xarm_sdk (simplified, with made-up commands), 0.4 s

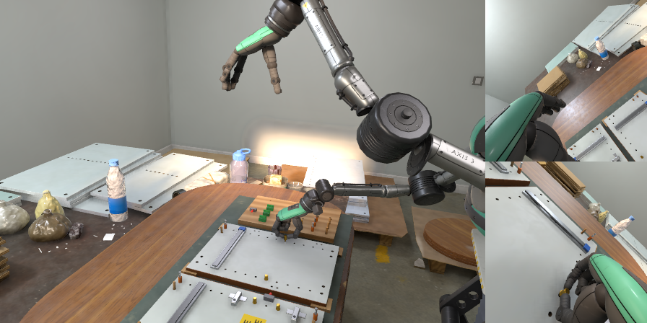R 588 -139 217, 6 2 -100, 96 27 7, 0, tips 18 35 106, 19 56 108, 7 44 68, -10 41 60, -21 41 54. L 597 142 768, 0 0 -100, -100 0 0, 96, tips 15 12 123, 21 -106 124, 4 -106 125, -13 -107 122, -28 -104 102. Base. Camera 247 919 884, 41 -85 -33, -90 -44 2
right.set_servo_cartesian([587.7, -139.0, 217.4, 176.2, -0.3, 105.5])
right.set_gripper_position(1)
right.move_thumb(17.7, 34.7, 105.7)
right.move_index(18.5, 55.7, 108.4)
right.move_middle(6.5, 43.9, 67.7)
right.move_ring(-10.2, 41.4, 60.0)
right.move_little(-21.4, 40.7, 54.3)
left.set_servo_cartesian([597.1, 142.5, 767.8, 179.8, 0.0, -89.9])
left.set_gripper_position(850)
left.move_thumb(15.1, 12.0, 123.1)
left.move_index(21.1, -105.7, 124.2)
left.move_middle(4.0, -106.2, 125.3)
left.move_ring(-12.5, -106.9, 121.5)
left.move_little(-28.1, -104.4, 102.2)
base.move(0.0, 0.0, 0.0)

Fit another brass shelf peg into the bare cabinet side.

right.set_servo_cartesian([586.3, -140.2, 205.0, 176.3, -0.3, 105.5])
right.set_gripper_position(0)
right.move_thumb(17.5, 36.9, 105.6)
right.move_index(19.5, 52.0, 106.3)
right.move_middle(6.5, 44.0, 68.4)
right.move_ring(-10.5, 42.0, 59.2)
right.move_little(-20.6, 39.9, 54.2)
left.set_servo_cartesian([597.5, 142.5, 767.6, 179.8, 0.0, -89.9])
base.move(0.1, 0.0, 0.0)
